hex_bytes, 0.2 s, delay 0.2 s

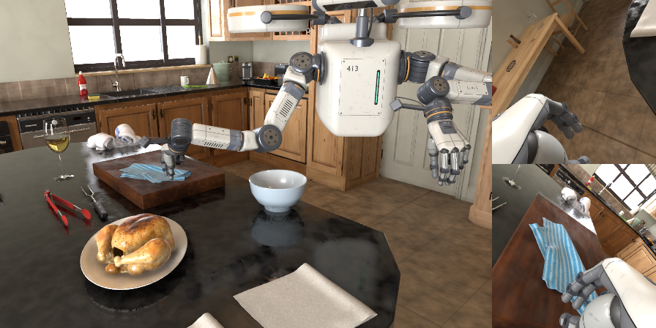R -253 418 1208, -7 98 21, -39 -22 89, 11, tips 16 33 125, 26 59 126, 6 60 126, -10 41 64, -21 39 58. L 473 340 922, 4 100 2, -3 -2 100, 30, tips 15 -24 124, 24 -70 125, 6 -70 125, -10 -40 66, -21 -39 60. Camera 511, -1 31 95, 100 2 0

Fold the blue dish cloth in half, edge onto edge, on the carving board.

83585180E85E83D65CAFF7F28128117F47F28008007F3802800800800800800800800800800800800800AF0800800800800800800800800800800800800800800800
